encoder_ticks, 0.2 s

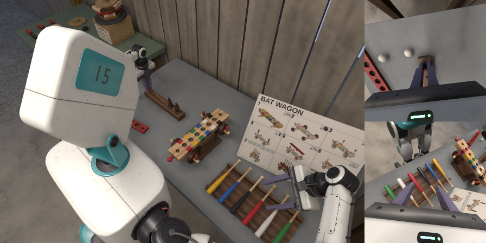R joints 78 68 -75 86 120 -97 62, 414 -319 151, -23 53 -82, 70 68 24, 73. L joints 80 52 -83 43 87 -85 -100, 546 539 51, 0 0 -100, 100 -1 0, 12. Torso joints 326. Base. Camera 2 -402 987, 41 50 -76, 71 -70 -9
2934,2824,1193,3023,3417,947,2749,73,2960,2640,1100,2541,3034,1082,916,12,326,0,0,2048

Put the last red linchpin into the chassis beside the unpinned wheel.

2934,2825,1193,3023,3417,947,2749,73,2973,2644,1103,2549,3030,1067,919,0,326,0,0,2048
